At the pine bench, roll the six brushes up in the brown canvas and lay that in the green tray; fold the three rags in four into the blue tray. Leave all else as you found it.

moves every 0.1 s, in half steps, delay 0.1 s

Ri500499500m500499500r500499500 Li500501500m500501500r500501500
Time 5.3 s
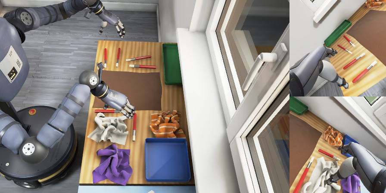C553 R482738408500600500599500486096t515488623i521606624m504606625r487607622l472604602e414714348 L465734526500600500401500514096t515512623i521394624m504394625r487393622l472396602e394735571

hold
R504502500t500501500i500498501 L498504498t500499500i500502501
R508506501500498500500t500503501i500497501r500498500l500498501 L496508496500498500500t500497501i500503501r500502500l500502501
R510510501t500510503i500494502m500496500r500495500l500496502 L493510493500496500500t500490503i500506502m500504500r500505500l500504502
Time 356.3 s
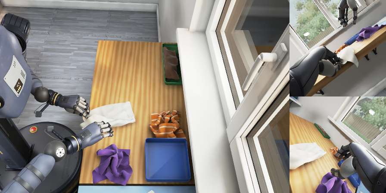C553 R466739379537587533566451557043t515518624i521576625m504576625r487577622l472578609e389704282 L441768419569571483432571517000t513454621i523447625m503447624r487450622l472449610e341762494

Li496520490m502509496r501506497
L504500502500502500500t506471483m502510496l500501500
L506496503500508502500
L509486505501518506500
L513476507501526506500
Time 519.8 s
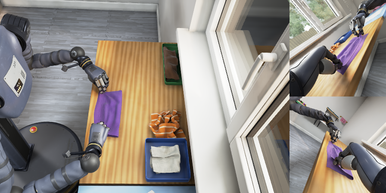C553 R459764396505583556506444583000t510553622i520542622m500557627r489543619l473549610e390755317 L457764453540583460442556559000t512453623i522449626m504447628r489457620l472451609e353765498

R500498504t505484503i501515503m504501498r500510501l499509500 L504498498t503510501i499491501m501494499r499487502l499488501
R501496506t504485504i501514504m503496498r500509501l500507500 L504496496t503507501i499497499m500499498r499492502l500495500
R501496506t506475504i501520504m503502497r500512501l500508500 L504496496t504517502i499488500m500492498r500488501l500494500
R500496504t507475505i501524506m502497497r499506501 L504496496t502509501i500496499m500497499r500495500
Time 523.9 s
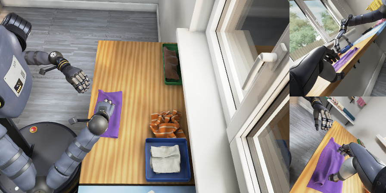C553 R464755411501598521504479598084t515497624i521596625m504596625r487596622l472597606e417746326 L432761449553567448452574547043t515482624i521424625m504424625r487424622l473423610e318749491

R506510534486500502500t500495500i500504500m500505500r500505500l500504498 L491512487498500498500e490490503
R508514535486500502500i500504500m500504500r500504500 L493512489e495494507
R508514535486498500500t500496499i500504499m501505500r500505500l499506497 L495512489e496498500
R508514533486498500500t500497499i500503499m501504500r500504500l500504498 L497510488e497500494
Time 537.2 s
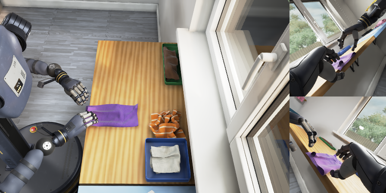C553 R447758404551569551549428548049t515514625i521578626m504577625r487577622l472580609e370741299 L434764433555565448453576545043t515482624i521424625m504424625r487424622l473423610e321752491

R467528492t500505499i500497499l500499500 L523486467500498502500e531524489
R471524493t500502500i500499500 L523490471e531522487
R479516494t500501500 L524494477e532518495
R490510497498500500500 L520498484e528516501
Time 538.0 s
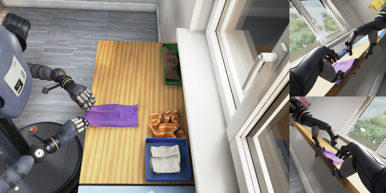C553 R438765401550569553547427550042t515518625i521575626m504575625r487577622l472578609e355741301 L442761423556566449451576544043t515482624i521424625m504424625r487424622l473423610e333760489

hold
hold
L504500500
L510500501e513504507
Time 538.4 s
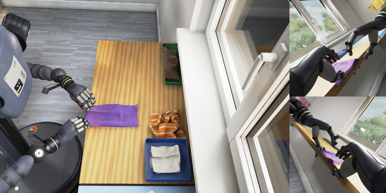C553 R438765401550569553547427550042t515518625i521575626m504575625r487577622l472578609e355741301 L443761423556566449451576544043t515482624i521424625m504424625r487424622l473423610e333760489

L514500502e517506508
L516500502502500498500e516506502
L513498509e511504505
L506498515e506500515
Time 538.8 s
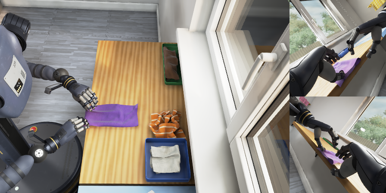C553 R438765401550569553547427550042t515518625i521575626m504575625r487577622l472578609e355741301 L446761424556565449452576545043t515482624i521424625m504424625r487424622l473423610e336761490

L502498522e503496524
L501498526e501494528
L499500528e500490532
L497500527e498488536
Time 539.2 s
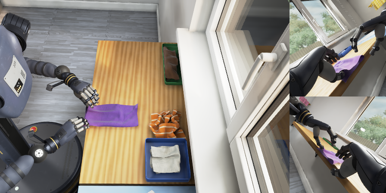C553 R438765401550569553547427550042t515518625i521575626m504575625r487577622l472578609e355741301 L446761429556565449452576545043t515482624i521424625m504424625r487424622l473423610e337760494

L497498527e498486538
L495500527500500502500e498484536
L488502519502504504500e496484535
L481504512502506504500e496484533
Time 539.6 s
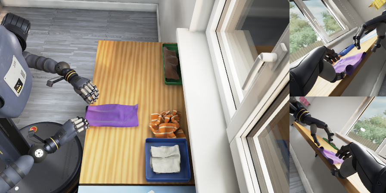C553 R438765401550569553547427550042t515518625i521575626m504575625r487577622l472578609e355741301 L445761435555566449452575545043t515482624i521424625m504424625r487424622l473423610e337757503

L483506508502506502500
L487504506502504502500
L492502501
hold
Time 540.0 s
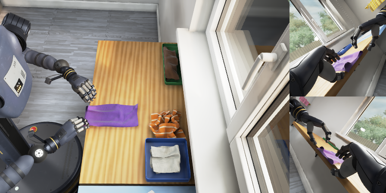C553 R438765401550569553547427550042t515518625i521575626m504575625r487577622l472578609e355741301 L442761436552568449452573548043t515482624i521424625m504424625r487424622l473423610e336754509

L500500500500502500500
hold
L500500500
Rt500499500i500501500m500501500l500501500 L500502498t500501500r500499500l500499500
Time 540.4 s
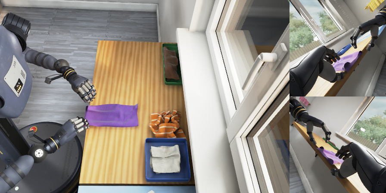C553 R438765401550569553547427550042t515518625i521575626m504575625r487577622l472578609e355741301 L441762436552568448452573549043t515482624i521424625m504424625r487424622l473423610e336754510

R502502502 L500508498
R507504505502498500500t500498500i500502500m500502500r500501500l500502500 L500514498t500502500i500498500m500498500r500498500l500498500
R509508507i500501500 L500522496
R511508509500498500500 L499524494500498502500
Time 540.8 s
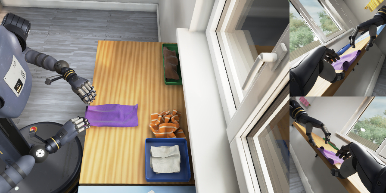C553 R439765402550568553547427549045t515517625i521577626m504577625r487577622l472579609e356742301 L441764436552568448452573548045t515483624i521424625m504423625r487423622l473421610e336754510

R511506509 L501516490
R511504509 L503508488500500500500
R509504509 L505504487
R509504509t500502500i500499500r500499500l500499500 L505502487t500499500r500501500l500501499
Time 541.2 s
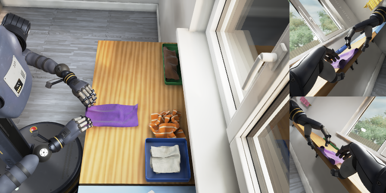C553 R441767404550568554547427550046t515516625i521577626m504577625r487577622l472580609e359744302 L442767434552568448452573548046t515484624i521423625m504422625r487422622l473421610e337755508

R509504507498500502500t500501500m500499500 L505502487502500502500t500494500i500503500m500501500
R507504505496500504500t500503500i500497500m500496500r500497500l500497500 L505504489504500504500t500496500m500503500r500503500l500501500
R504506504494500505500t500507499i500496499m500498499l500497500 L503506492507500507500t500494500i500503500m500502500r500503500l500502500
R502506504491500507500t500503500i500496500m500497500r500496500 L502506496507500509500t501485497i500508499m500505499r500506500l500506500
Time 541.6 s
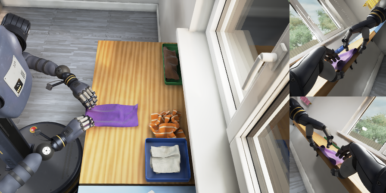C553 R443768406548570552548429551042t515518625i521575626m504575625r487576622l472578609e364745302 L443768431550570450450571550040t515480624i521425625m504424625r487424622l473422609e337757503

R502506504491500509500t500505499i500497500r500496500l500496500 L504506498509500509500t500499500i500501500m500501500r500505500
R504506504491500509500t501514497i500492499m500495500r500495500l500495500 L504508500509500509500t501488497i500507499m500505499r500505500l500506500
R502506502493500507500t500501500i500499500m500498500r500496500l500495500 L502506498507500507500t502478493i500513497m500508498r500504500l500504500
R500506502493500507500t501510498i500494499m500497499r500495500l500495500 L502504498507500505500t503471489i499517496m500510498
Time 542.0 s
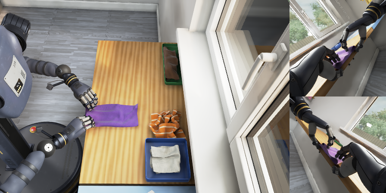C553 R444769406544577547552436556026t515529623i521568625m504571625r487570622l472573609e373742299 L443770431545577455446564554025t516469622i521431625m504428625r487430622l473429609e337760495

Rt499495502i500501501m500498501r500500499l501499500 L502502500504500504500t502482494m500508499r500504500l500504500
Rt500505499i500496499m500498499r500497500l501496500 Lt499494498i500508498m500504500r500505500l500505500
Rt499494501i500502500m500499500r500502500l500502500 L504506502t497502502i500505500m500501501r500505500l500505500
Rt500496501i500501500 Lt497507503i500502500m500500501r500504500l500504500
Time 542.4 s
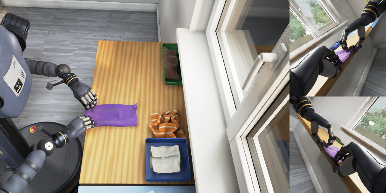C553 R443770406542579545554438557024t515530623i521567625m504569625r487568622l473569609e376740298 L443769430544578456444562555004t519455619i521437624m504436623r487436622l473434609e337761493

Ri500502501m500500501 Lt496509504i500501501r500503500l500503500
Rl500501500 Lt497506502i500501500r500503500l500503500
Lt498504502
Lt499503501i500501500m500500501
hold
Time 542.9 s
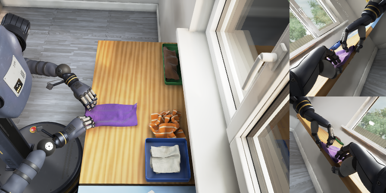C553 R443770406542579545554438557030t515525625i521570626m504569625r487570622l472572609e376740298 L443769430544578456445562555014t516465623i521437624m504436624r487439622l473439609e337761493

Rt500501500i500498500m500498500r500499500l500498500
Lt500502500i500500501r500499500l499498500
R500500500502500498500t500503499i500498499m500499499r500493500l500493500 L500508500500500500500t499503501r500498500l500496500
R500500502504500496500t501510498i500494499m500497499 L498508500498500498500t499504501r500497500l500496500e500494516
R498500502506500495500t500502500i500497500m500498500 L498508500498500498500t500502501i500502500m500502501r500499500l500498500
R498500502506500495500t501510498i500494499m500497500 L498508500498500498500m500502500
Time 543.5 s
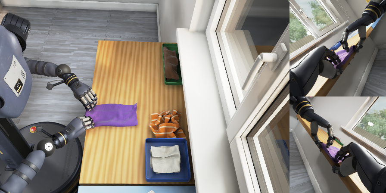C553 R443770406543577546553436556024t515528624i521567625m504568625r487564622l472566609e375741299 L443769430545577455445563555018t515469624i521435626m504436625r487437622l473435609e337760494

R498500502506500495500t499498501i500498500r500498500l500499500 L496506498498502496500t500496499i500503499m500501499r500505500l500505500
R498500502505500493500t499501501i500496500m500495500 L494506499495502494500t501488497i500507498m500503499l500506500
R496498502506500495500t499500501i500496500r500497500l500497500 L494504499493500495500t502479493i500512496m501506498
R494498503506500495500t500503500i500495500m500496500 L494504501493500495500t503472487i500518494m501508497
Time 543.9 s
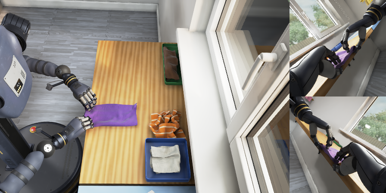C553 R443770407546573550550432554017t515532624i521563625m504564625r487562622l472564609e369744301 L442769430547574453448567553014t515465624i521437625m504436625r487440622l473439609e337759498

R496498502504500496500t500505500i500495500m500495500r500496500l501495500 L496504500496500496500t503473485i499519492m501509496r500502499
R498496502504500496500i500496500m500495500 L498504500498500496500t502480489i499516494m500507497
R500496502t500504500i500494500m500495500r500494500l500494500 L498502498498500498500t503481490
R500496502t500505500i500494500m500495500r500494500l500494500 L500500498t503480489i499517494m500507498r500501500l500501500
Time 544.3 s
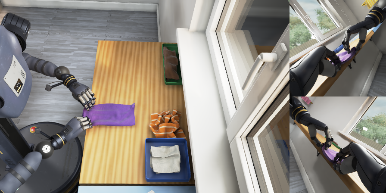C553 R442769407549570552547429551008t515536624i521558626m504558625r487558622l473559609e364746303 L442769430550571450450571550000t516453620i521441624m504440624r487442622l473441609e336757502

R500496502i500494500m500495500r500494500l500494500 Lt503478488i499518493m500508498r500502500
Rt500505500i500493499m500495500r500494500l500494500 L502500500t503477487i499519492m500508497l500502500
Rt500507500i500492498m500494500r500495500l500495500 Lt504476486i499520492m500508497r500502500l500502500
Rt500508499m500493499 Lt503476486m501508497
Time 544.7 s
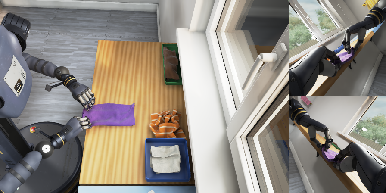C553 R442768408549570553547428551001t515538625i521554627m504554626r487551622l472552610e364746303 L442769430550570450450571550000t516453620i522441625m504442624r487444621l473442609e336757502

R502502500t500507498i499494498m500496498
Rt502522492i498486495m501492496 Lt503475486m501509497r500502500l500501500
Rt504535483i497479491m501488494 Li497520492
Rt505543476i497474487m501486492 Ll500501500
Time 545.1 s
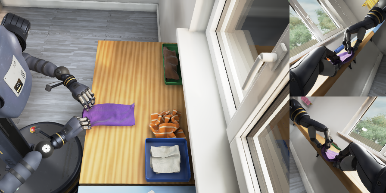C553 R442768408549569553547428551000t515539626i522553626m504554627r487548622l472549610e364746303 L442769430550570450450571550000t517453620i523442625m504442624r487445622l473443609e336757502

Lt503475485m500510496l500501500
L500502500500500500500t503474485r500502500l500502500
hold
hold
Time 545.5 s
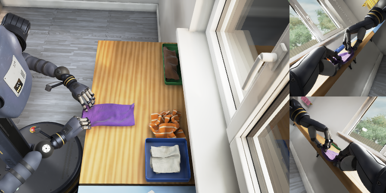C553 R442768408549569553547428551000t515542625i521552626m501552626r487547622l472549610e364746303 L442769430550570450451571550000t517452621i528444625m504442625r487446622l473446609e336757502

Li492519492m501511496r500502499
hold
Lt502473484m501511495l500501500
Lt502472484r501503500
Lm500511495
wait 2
Li490519491l500501500
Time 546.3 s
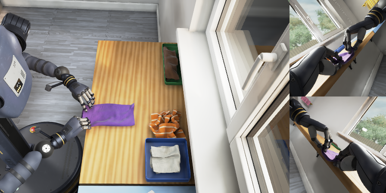C553 R442768408549569553547428551000t515542625i521552626m501552626r487547622l472549610e364746303 L442768430551570450451571550000t519452621i530444625m504443625r488447623l473447609e336757502

hold
Li492521491
Rm504488494 Li498523490r501507497
hold
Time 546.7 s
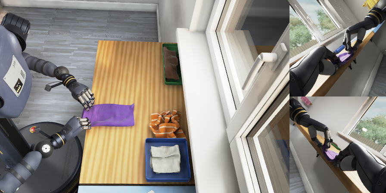C553 R442768408549569553547428551000t515542625i521553626m501551626r487547622l472549610e364746303 L441768430551570450451571550000t516451621i523442626m503443625r488448623l473448609e336757502

hold
Rm499487493
hold
R502502500 L502504500498500500500
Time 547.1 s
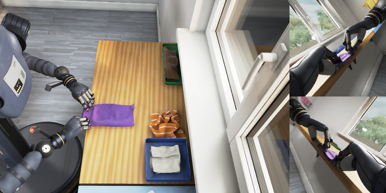C553 R442768408549569553547428551000t515542625i522553626m503551626r487547622l472549610e364746303 L442768430551570450451571550000t517451621i524442626m504443625r488449622l473448609e336757502

R504500498 L502500502498500498500
R504494498 L502494502496500496500
R504488498502502500500 L502488502493500495500
R506484497 L502484502491500493500r500501499
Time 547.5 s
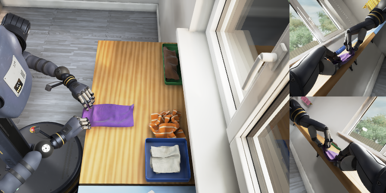C553 R442767408549570553547428551000t515543625i522553626m502550625r487547622l472549610e365746303 L442767430552568448453574548000t517451621i524442626m504443625r488453620l473448609e337757504

R506482499e513494493 L502482500491500491500t502479489i496519492m501509496r500499500e523486548
R504486500t504533483i497477490m503492496e511494493 L502486502491500493500t501486493i496515494m501506497r499498501e523486544
R502490500502500498500t503525489i498482493m503494497e504496498 L502490502493500495500t500491497i496512496m501505498e515490527
R500494500t502520492i498485494m502495498e500498500 Lt500491496e507496513
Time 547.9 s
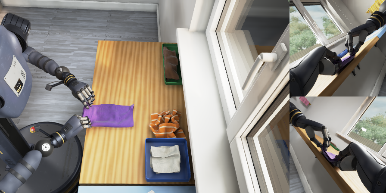C553 R443764408549569553547428550000t515542625i522553626m503550625r487547622l472549610e366745302 L443764430556561444457579543000t516452621i523442626m504443625r488453620l473448609e341754513

Rm501495497 L500496500i498513495r500499500
Lm500506497
Lr500501500
Ri498484494 Lt501490496r501500500
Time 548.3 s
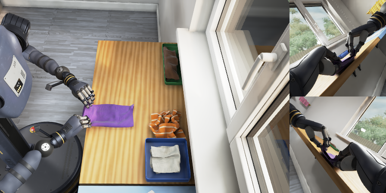C553 R443763408550568553547427550000t515543625i522554627m503550626r487547622l472549610e366744302 L443763430556560443458580543000t516452622i522442626m504443626r488452621l473448609e342754515

Le507498511
Le521490530
Lr499500500e530484539
Lr499499500e528486533
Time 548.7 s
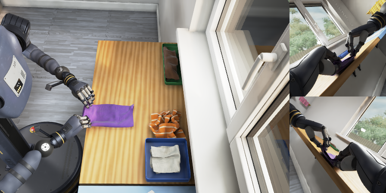C553 R443763408550568554547427550000t515542625i521554627m503550626r487547622l472549610e366745302 L443763430556560443458580543000t515452622i522442626m503443626r489452621l473448609e344753518

Le514492517
Li498514495r500500501e505498506
hold
Lr500501500
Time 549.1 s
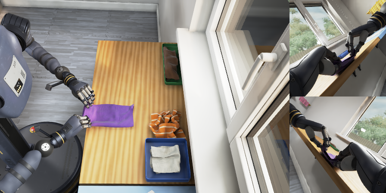C553 R443763408550568554547427550000t515542625i521554627m503550626r487547622l472549610e366744302 L443763430556560443458580543000t515452622i522442627m503443626r488451621l473448609e348751522

L500500500
Le500500500
R502496500 L500494498500496498500e511494511
R502494500498500500500 L502492498502490498500e525488525
R504490502498500502500 L504492498506482497500e537488528
R510484501498500502500 L508492497508478499500e543492523
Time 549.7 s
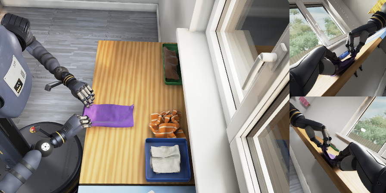C553 R443763408550569553547427550000t515542625i521554627m503550626r487547622l472549610e368744301 L443762430559559445457580541000t515452622i521442627m503443626r488452621l473448609e351750525

R520474500498500502500 L518476498506482501500t502488495i499515495m501507497e561492523
R532464498496500502500 L530462499506490503500
R542454497496500504500 L542454497507498505500t502486494i499516494
R548448499496500504500 L550448499505502508500r500501500l500501500
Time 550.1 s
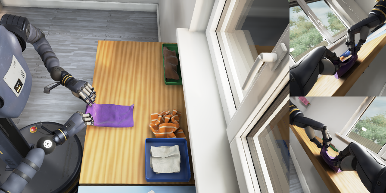C553 R448757408549570552548429551000t515542625i521554627m503550626r487547622l472549610e378740298 L447757430565563456451578540000t516452622i522442627m504443626r488452621l473448609e364747530

R550444499496500504500 L552444498505502510500t501489496i498514495
R550442499496500504500 L550442499505504510500
R550442497496500504500 L550442497505506510500t501489495
R552442496496502504500 L552442496503506510500
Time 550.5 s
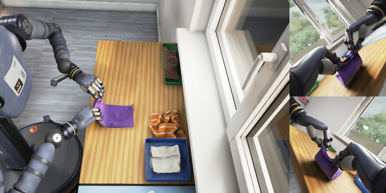C553 R458745407546573550551432553000t515542625i521554627m503550626r487547622l472549610e395731295 L458745429560568458448573544000t516452622i522441627m504443626r488453621l473449609e387741535

R554442494497502506500 L554440494503506512500
R551442492495500507500 L553440492503506512500
R551440492495500507500 L553440492503506512500t502485493i498517493m501508496
R553440492495500507500 L553440492505508511500t501489495i498515494m501507497
